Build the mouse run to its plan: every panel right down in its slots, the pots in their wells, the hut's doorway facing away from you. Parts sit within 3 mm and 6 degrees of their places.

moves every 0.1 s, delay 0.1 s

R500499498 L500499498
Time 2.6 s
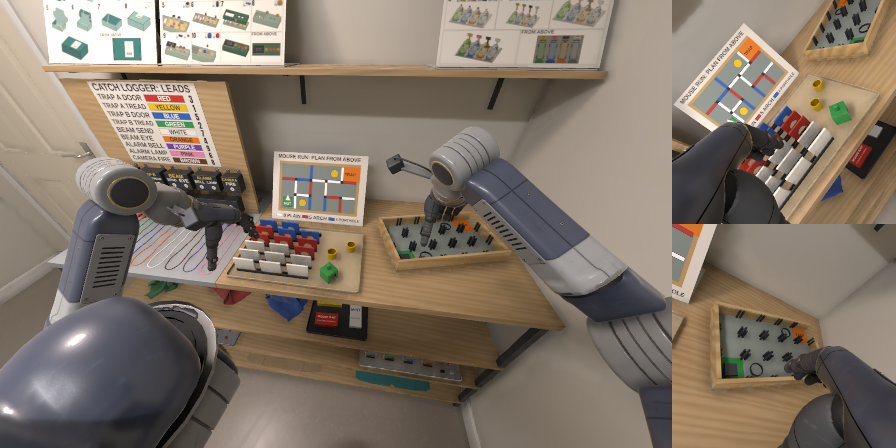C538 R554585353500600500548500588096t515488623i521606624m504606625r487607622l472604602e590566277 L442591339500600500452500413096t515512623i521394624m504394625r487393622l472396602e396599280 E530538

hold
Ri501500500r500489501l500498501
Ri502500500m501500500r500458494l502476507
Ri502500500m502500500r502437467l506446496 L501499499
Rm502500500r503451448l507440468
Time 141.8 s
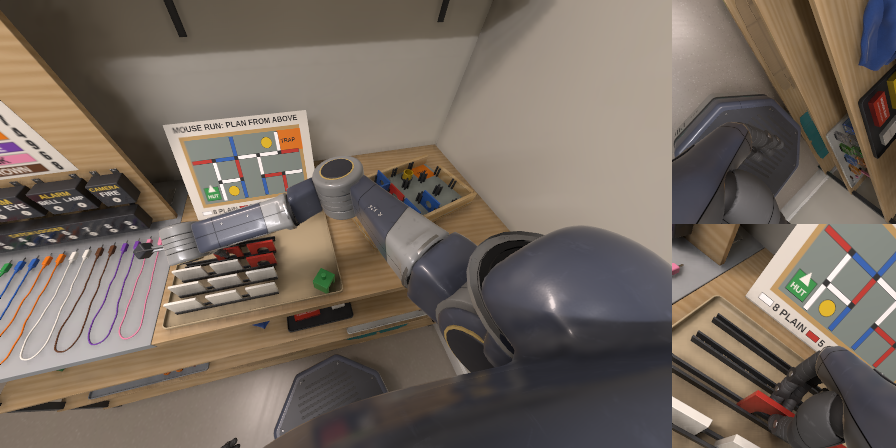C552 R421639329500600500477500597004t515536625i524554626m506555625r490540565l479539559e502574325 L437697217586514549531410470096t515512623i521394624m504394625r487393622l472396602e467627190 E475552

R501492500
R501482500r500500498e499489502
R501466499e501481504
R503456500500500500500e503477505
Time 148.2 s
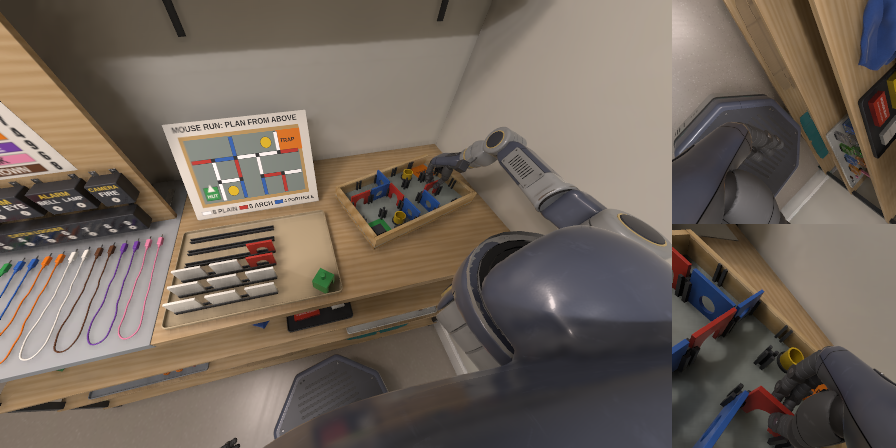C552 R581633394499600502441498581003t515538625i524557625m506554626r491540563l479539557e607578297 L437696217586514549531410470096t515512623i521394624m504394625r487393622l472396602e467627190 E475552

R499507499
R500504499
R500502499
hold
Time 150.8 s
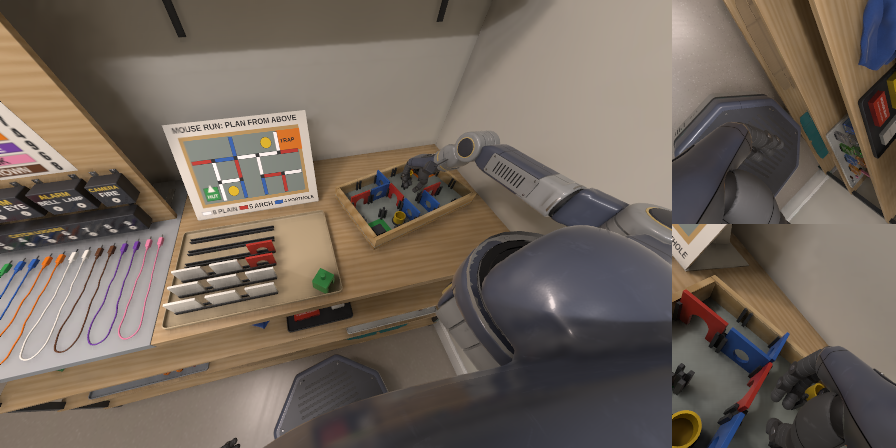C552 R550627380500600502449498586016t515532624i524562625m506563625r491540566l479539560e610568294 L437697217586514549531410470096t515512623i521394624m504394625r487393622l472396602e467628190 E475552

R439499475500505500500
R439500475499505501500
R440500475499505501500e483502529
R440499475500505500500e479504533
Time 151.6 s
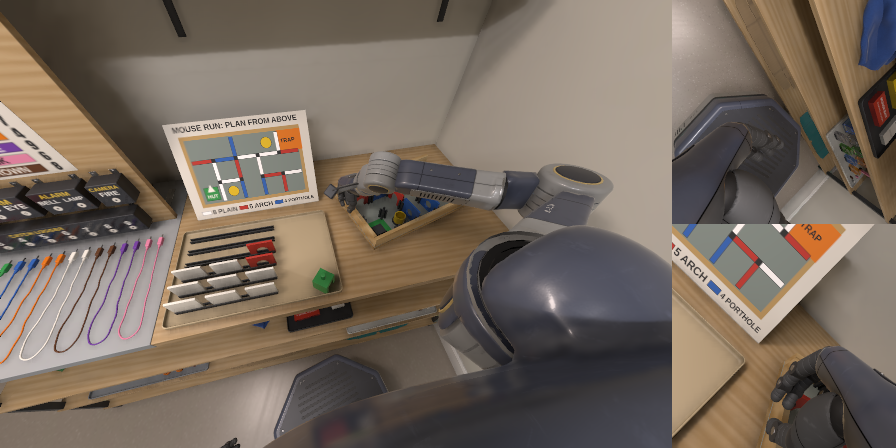C552 R500627359500600501462499592016t515532624i524562625m506563625r491540566l479539560e589571321 L437697217586514549531410470096t515512623i521394624m504394625r487393622l472396602e467628190 E475552

R440500474500505500500e441508537
R441500475500505500500e436506532
R440499475500505500500e430507525
R440499474500505500500e429505518
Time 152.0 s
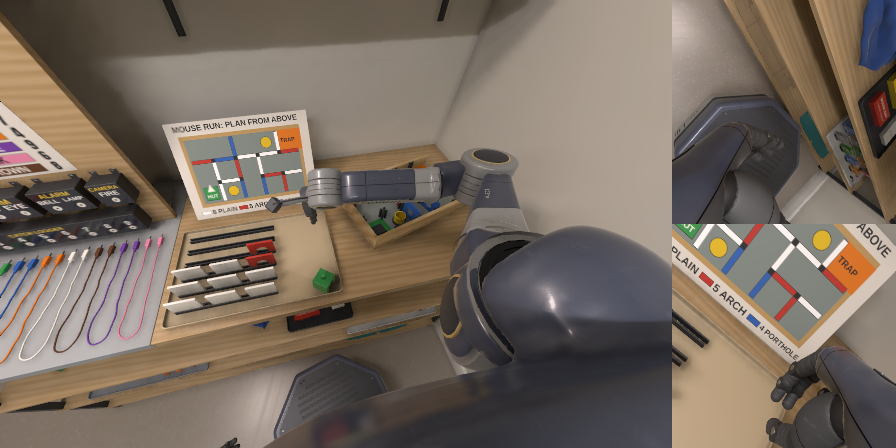C552 R475626348500600501469499595016t515532624i524562625m506563625r491540566l479539560e561574335 L437696217586514549531410471096t515512623i521394624m504394625r487393622l472396602e467627190 E475552

R440500474500504500500e428503510
R444503475500504500500e432504502
R450507478500504500500e441505496
R463510483500503500500e456507493
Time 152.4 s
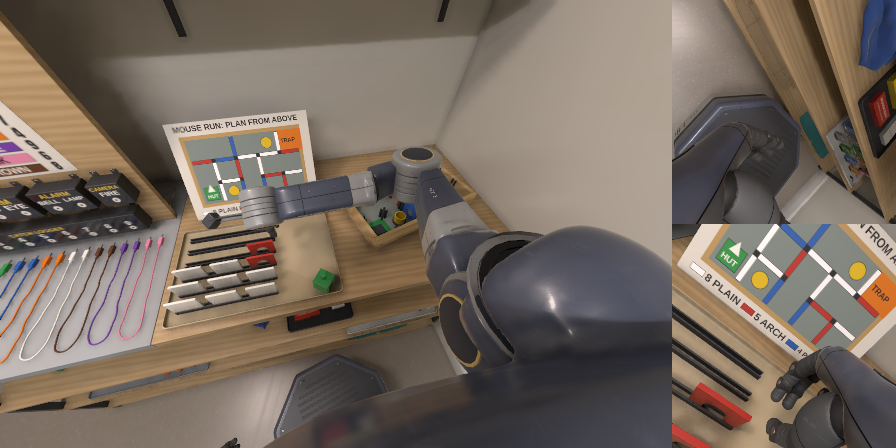C552 R450628337501600500476500597016t515532624i524562625m506563625r491540566l479539560e532576336 L437697217586514549531410470096t515512623i521394624m504394625r487393622l472396602e467627190 E475552

R478511489e474506494
R491508495
R499503499500500501500
hold
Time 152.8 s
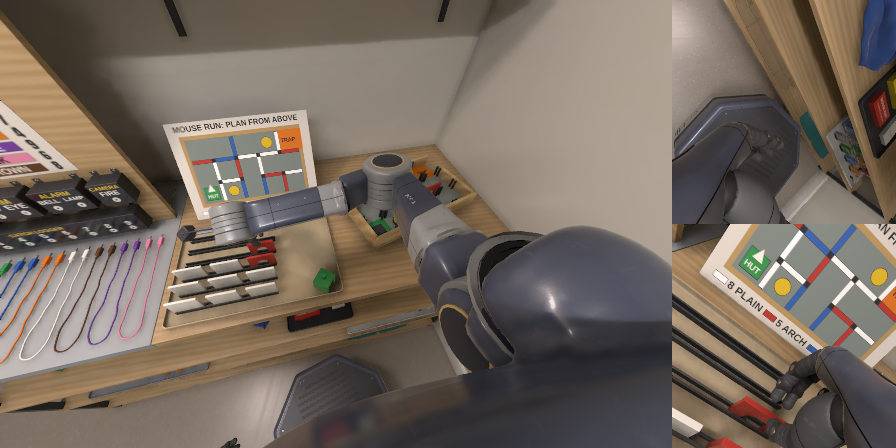C552 R444632335501600500477500597016t515532624i524562625m506563625r491540566l479539560e525578334 L437697217586514549531410470096t515512623i521394624m504394625r487393622l472396602e467627190 E475552

R501500499
hold
R501505499t500504500i500496500m500495500
R501514500
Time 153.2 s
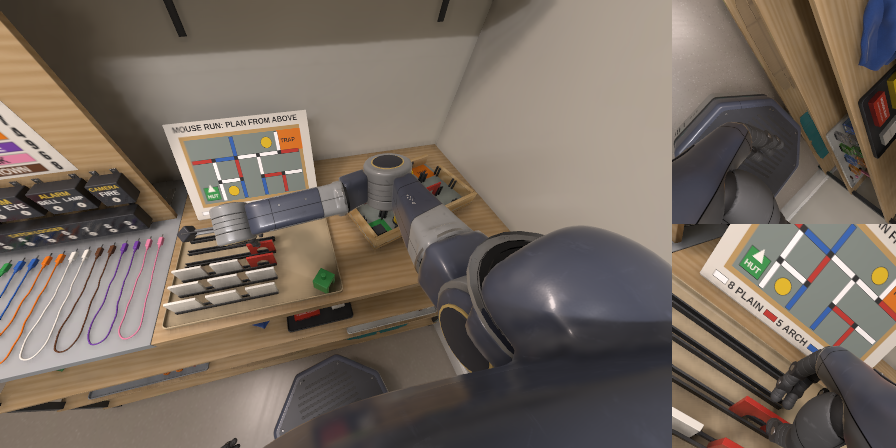C552 R444633335500600500477500597014t515533624i524561625m506561625r491540566l479539560e525578334 L437697217586514549531410470096t515512623i521394624m504394625r487393622l472396602e467627190 E475552

R501518500t500504500i500495500m500495500
R501514499t500504500i500495500m500495500
R501508499i500495500m500495500
R501503499t499504500i500495500m500494500
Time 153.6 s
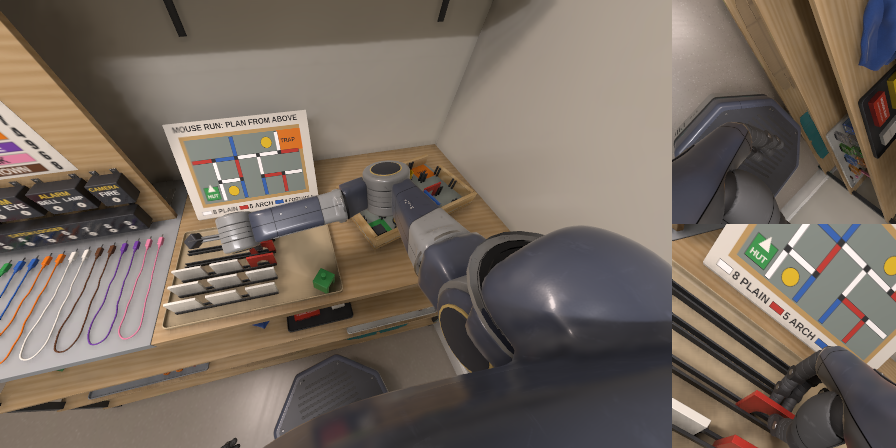C552 R444639335500600500477500597004t515536624i524555626m506555626r491540566l479539560e525582333 L437697217586514549531410470096t515512623i521394624m504394625r487393622l472396602e467627190 E475552

Rt500502499i499499499m500499499
Ri499500499r499500499l500500499
R501496499r499500498l500500498
R501487500e498491502
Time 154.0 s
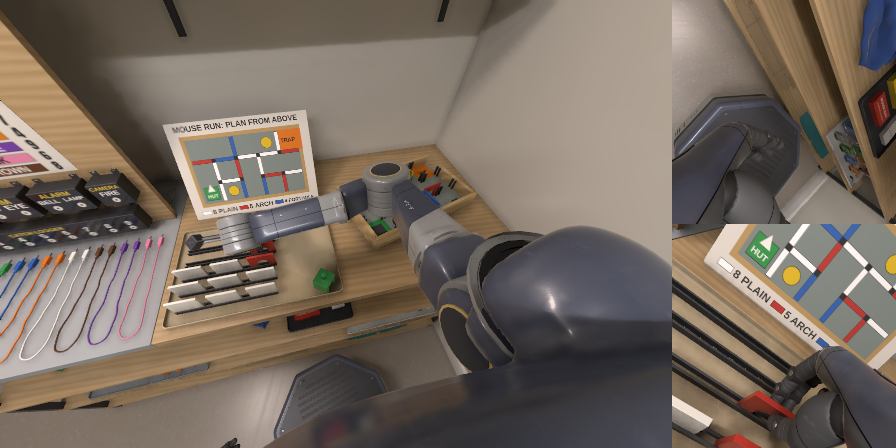C552 R444639334500600500477500597004t515536624i524555625m507555625r490540565l479539559e525582333 L437697217586514549531410470096t515512623i521394624m504394625r487393622l472396602e467627190 E475552

R501473500e499485504
R501460499e500480505
R505457500500501500500
R513465503500503500500
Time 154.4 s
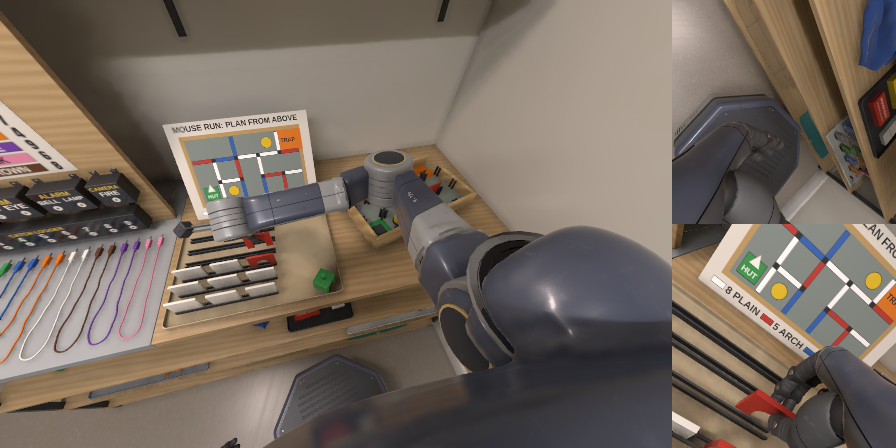C552 R445624335500600500477500597004t515536624i524555625m507555625r490540564l479539558e525574335 L437697217586514549531410470096t515512623i521394624m504394625r487393622l472396602e467628190 E475552

R526479509500506500500
R542491514500510500500e534497506
R554498518500513500500e542500504
R560500520500515500500e548503501
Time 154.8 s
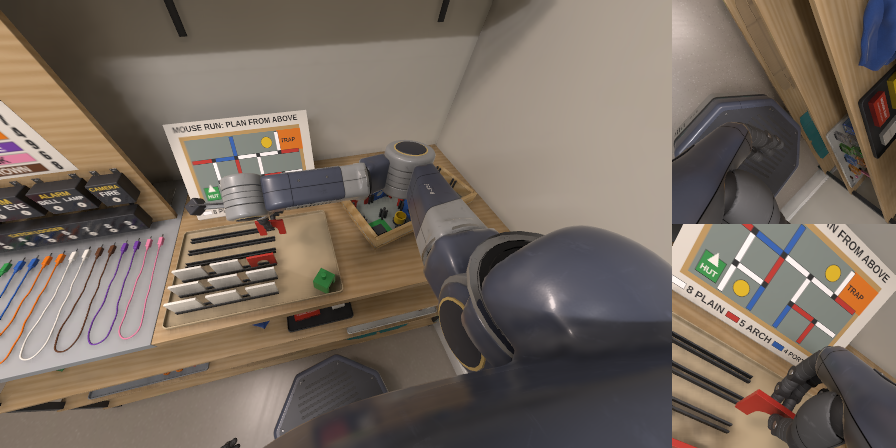C552 R461618341500600500491500600004t515536624i524555625m507555625r490540564l479539558e539572337 L437697217586514549531410470096t515512623i521394624m504394625r487393622l472396602e467627190 E475552

R561500520500515500500e550503497
R561499520500515499500e551501494
R561499520500515499500e551500490
R561500520500515499500e550501486
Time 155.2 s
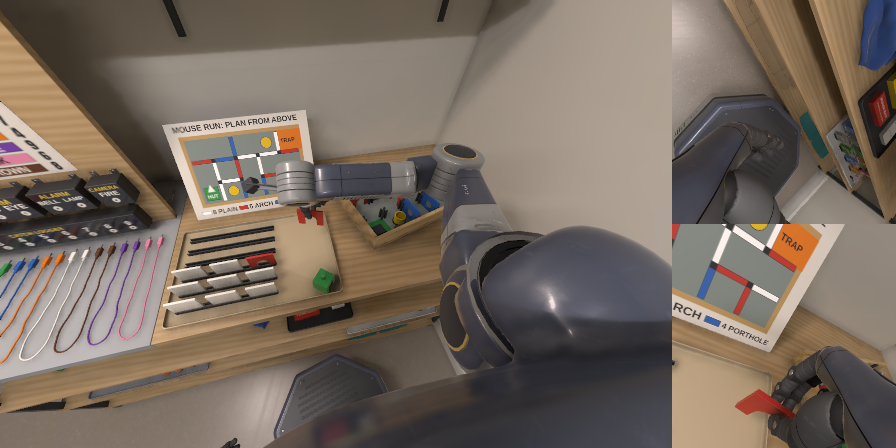C552 R487618350500600500514500599004t515536624i524555625m507555625r490540564l479539558e561573335 L437697217586514549531410470096t515512623i521394624m504394625r487393622l472396602e467627190 E475552

R561499520500515500500e549502481
R561499520500515500500e546501478
R560499520500515500500e543499476
R560500520500515499500e538499475
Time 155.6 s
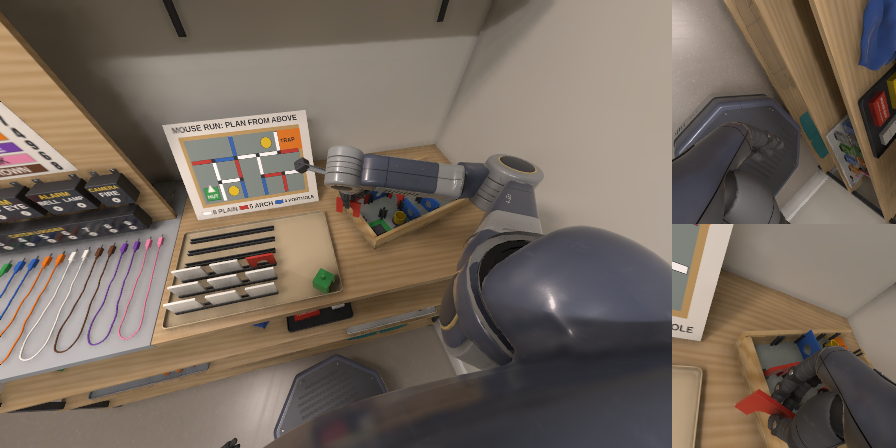C552 R514618360499600500536500593004t515536624i524555625m507555625r490540564l479539558e582574326 L437697217586514549531410470096t515512623i521394624m504394625r487393622l472396602e467627190 E475552

R560499520500515499500e535497474
R560499520500515500500e531498473
R561499520500515500500e526499474
R561499520500515499500e523498476
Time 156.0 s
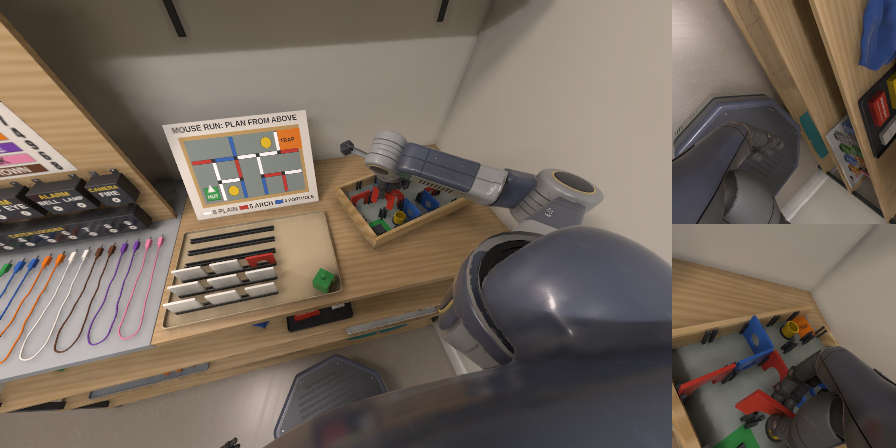C552 R544619371500600499559501581004t515536624i524555625m507555625r490540564l479539558e596573314 L437697217586514549531410470096t515512623i521394624m504394625r487393622l472396602e467627190 E475552

R561499520501515499500e518497479
R560499520501515500500e515498481
R560499519501515500500e511498485
R560499519500515499500e508497489
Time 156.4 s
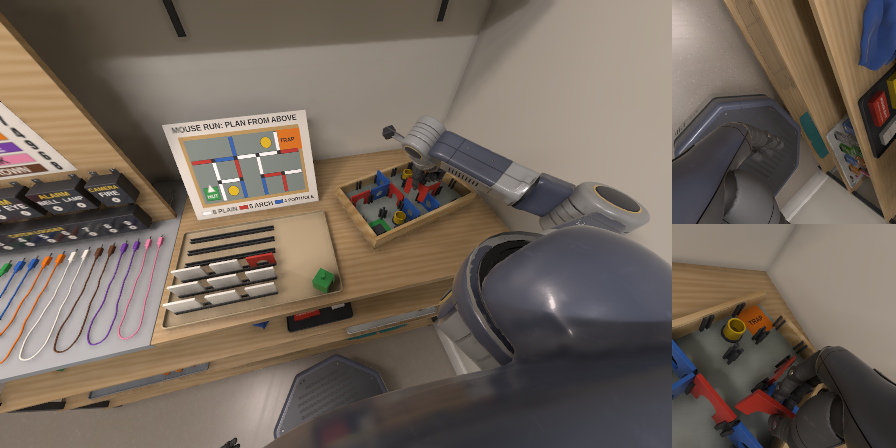C552 R567618380499600500574500567004t515536624i524555625m507555625r490540564l479539558e603572306 L437696217586514549531410470096t515512623i521394624m504394625r487393622l472396602e467627190 E475552

R558499519500514499500e505497493
R555500518501513500500e502496498
R545500514501511500500
R530500509501508499500
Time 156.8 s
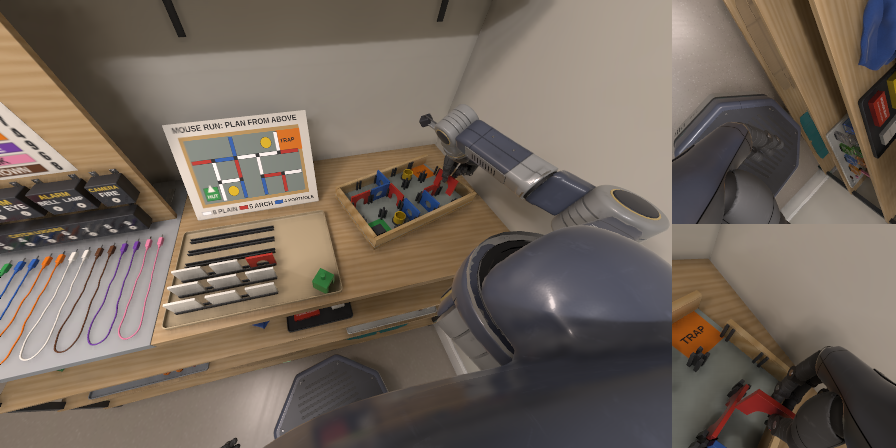C552 R591619388499600500586501552004t515536624i524555625m507555625r490540564l479539558e604571304 L437697217586514549531410470096t515512623i521394624m504394625r487393622l472396602e467628190 E475552

R515500505501504499500
hold
hold
hold
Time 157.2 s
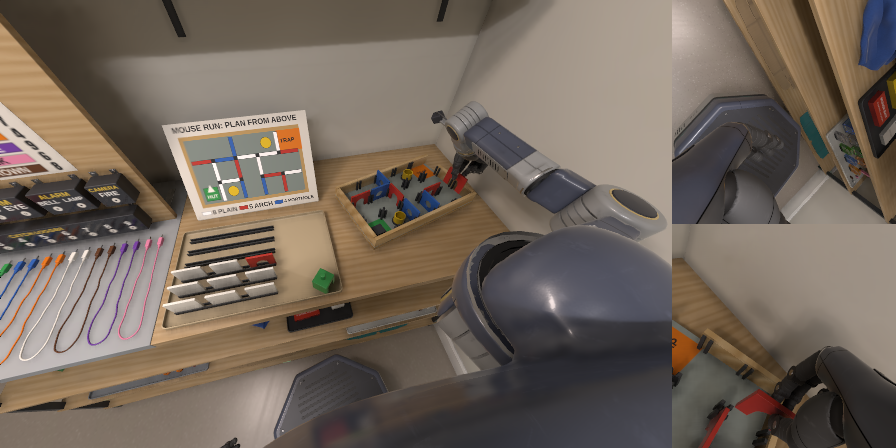C552 R595619390500600500587500549004t515536624i524555625m507555625r490540564l479539558e604571304 L437697217586514549531410470096t515512623i521394624m504394625r487393622l472396602e467628190 E475552

hold
R501500499
R501501498499499500500
R500502498
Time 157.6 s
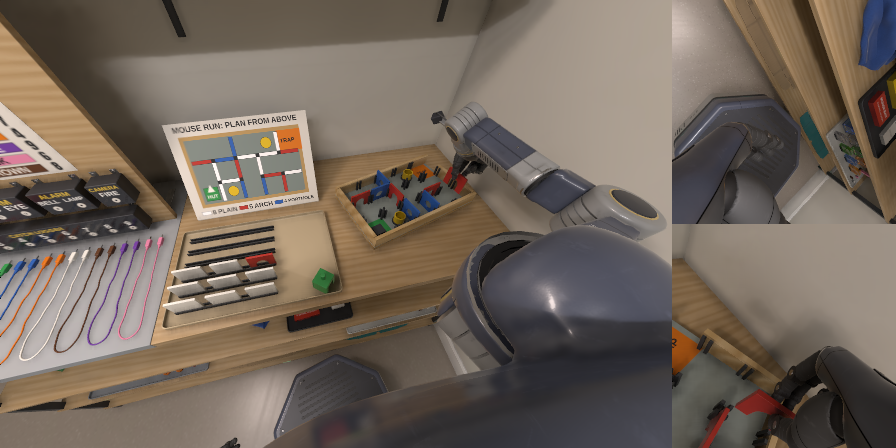C552 R595620390500600500587500549004t515536624i524555625m507555625r490540564l479539558e604571304 L437697217586514549531410471096t515512623i521394624m504394625r487393622l472396602e467628190 E475552

R500504499
R500505499501500500500
R499506498502500501500
R499508497504500502500
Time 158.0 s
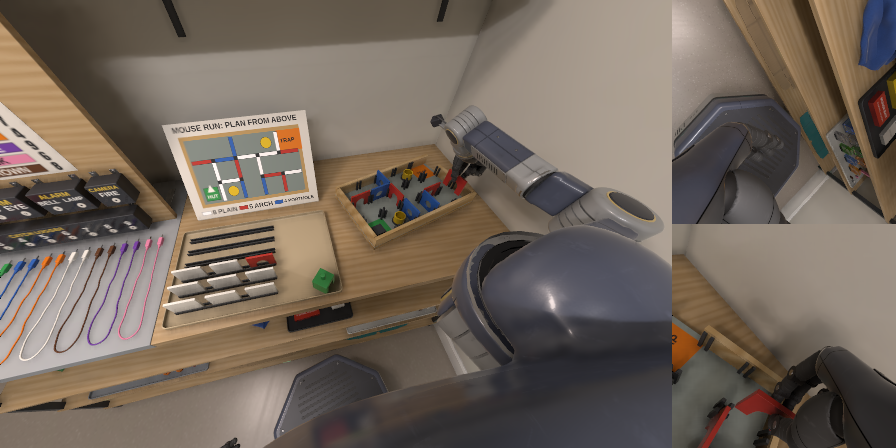C552 R595622389499600501587500549004t515536624i524555625m507555625r490540564l479539558e604573303 L437697217586514549531410471096t515512623i521394624m504394625r487393622l472396602e467628190 E475552

R500508497505500502500
R500505498
R499501498501500501500
R499499499
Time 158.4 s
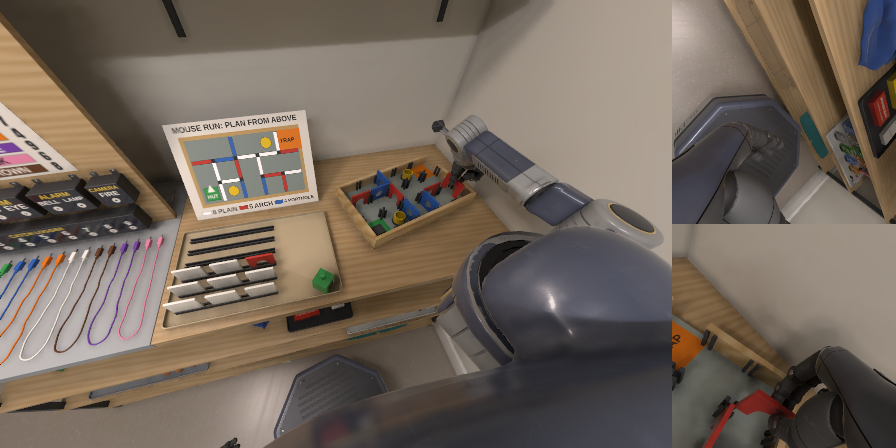C552 R595625389497600505587500549004t515536624i524555625m507555625r490540564l479539558e605576301 L437697217586514549531410470096t515512623i521394624m504394625r487393622l472396602e467628190 E475552

hold
hold
R499500499502500500500
R499502498503500501500
R500503498
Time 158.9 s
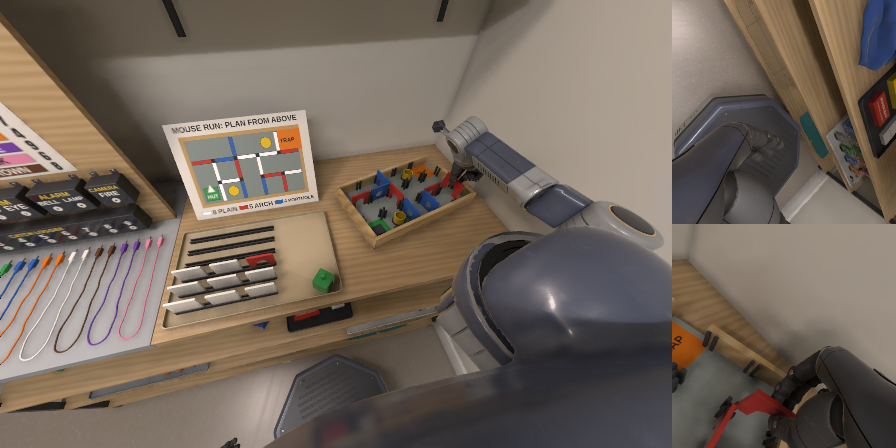C552 R595626389496600507587500549004t515536624i524555625m507555625r490540564l479539558e606577300 L437697217586514549531410471096t515512623i521394624m504394625r487393622l472396602e467628190 E475552

R500503498501500501500
R500502498
R500500497499500499500
R500500498498500498500e499494505
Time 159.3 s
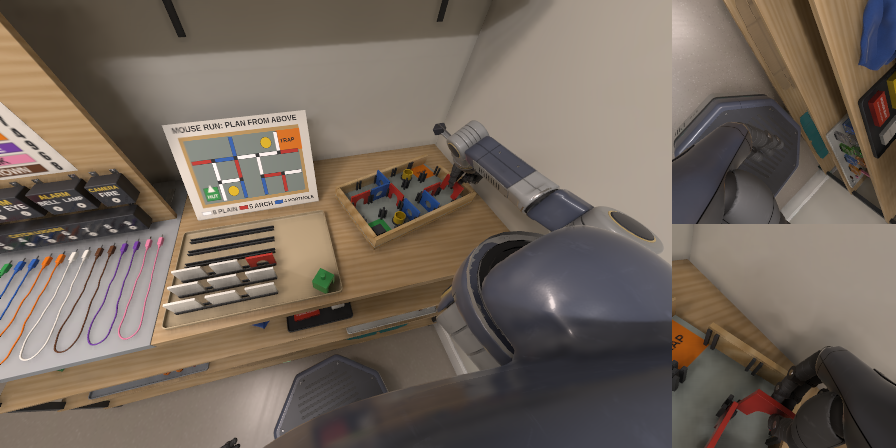C552 R595627389496600507587500549004t515536624i524555625m507555625r490540564l479539558e606578299 L437697217586514549531410470096t515512623i521394624m504394625r487393622l472396602e467628190 E475552

R499500500497500498500
R498502501497500498500
R498504501497500499500
R499506500497500499500
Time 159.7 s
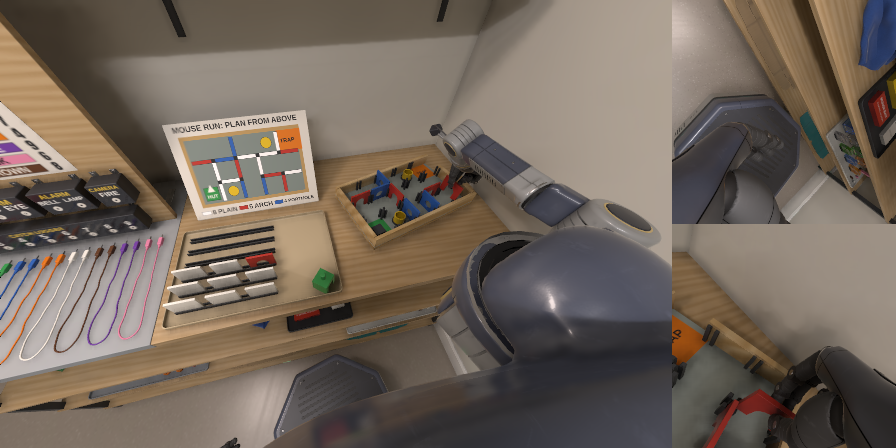C552 R595628389498600503587500549004t515536624i524555625m507555625r490540564l479539558e605576302 L437697217586514549531410470096t515512623i521394624m504394625r487393622l472396602e467628190 E475552

R499508500498500499500
R499510501499500499500
R498511500499500499500
R499510499
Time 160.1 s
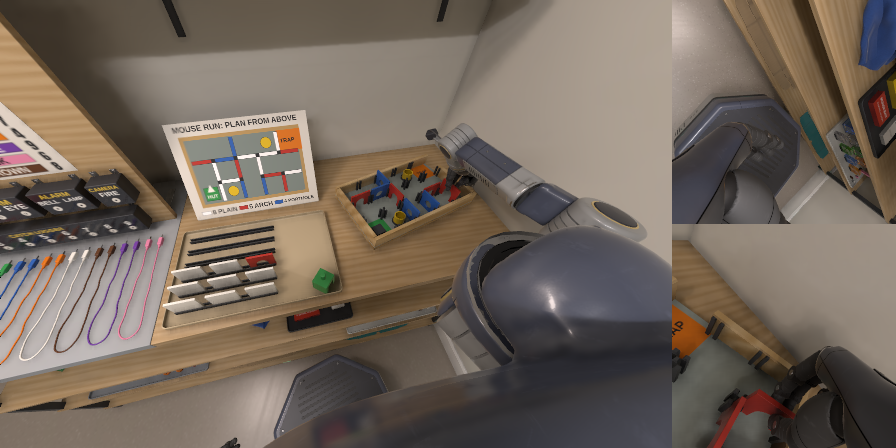C552 R595633390500600500587500549004t515536624i524555625m507555625r490540564l479539558e603578304 L437697217586514549531410471096t515512623i521394624m504394625r487393622l472396602e467628190 E475552

R500509499
R499507499
R499504499
R500501499
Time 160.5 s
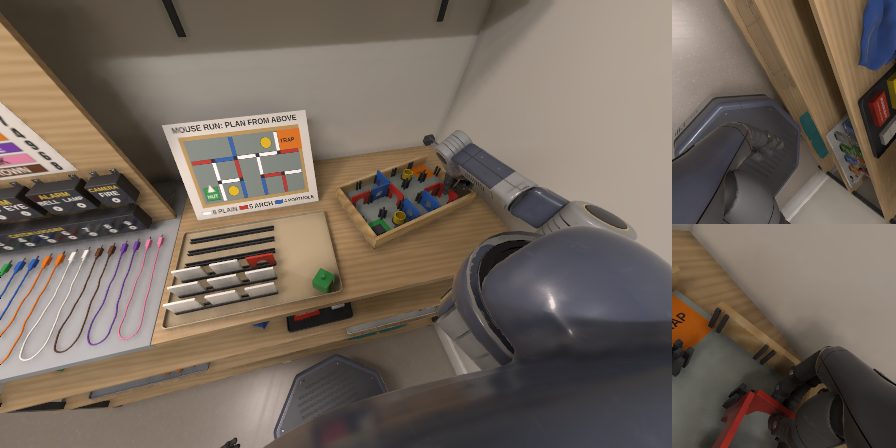C552 R595636390500600500587500549004t515536624i524555625m507555625r490540564l479539558e602580304 L437697217586514549531410470096t515512623i521394624m504394625r487393622l472396602e467628190 E475552

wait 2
Rt500501500
Rt499500500i500499500m500499500
Rt500498500i500502500m500502500
Rt500497500i500503500m500503500
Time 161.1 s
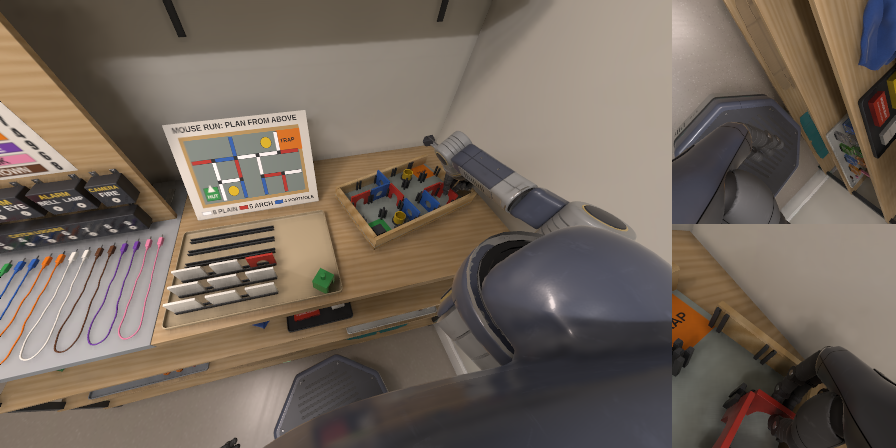C552 R595637390500600500587500549005t515535624i524556625m507555625r490540564l479539558e602580304 L437697217586514549531410470096t515512623i521394624m504394625r487393622l472396602e467628190 E475552

Rt500496500i500505500m500505500
Rt500497500i500505500m500506500r500500501l500500501
hold
Rr500500501
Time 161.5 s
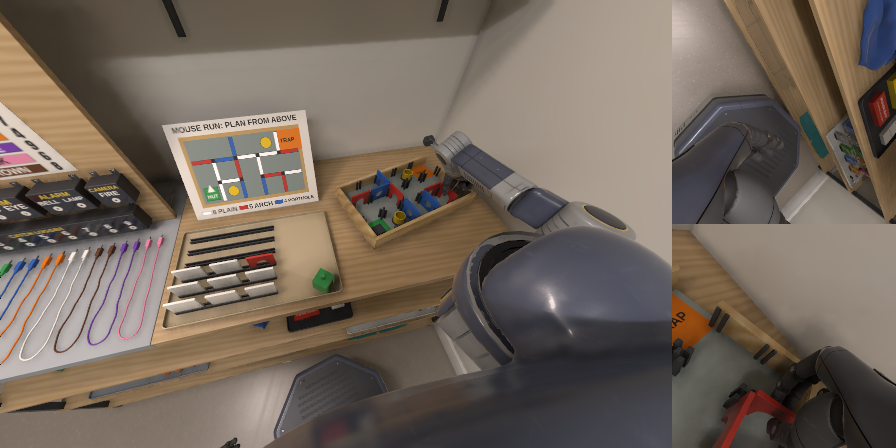C552 R595637390500600500587500549015t515532624i523561625m507562625r490540565l478539559e602580304 L437697217586514549531410470096t515512623i521394624m504394625r487393622l472396602e467628190 E475552

R499494499r500500501l501500501
R499486499
R499479499e503488501
R498476498e503487501
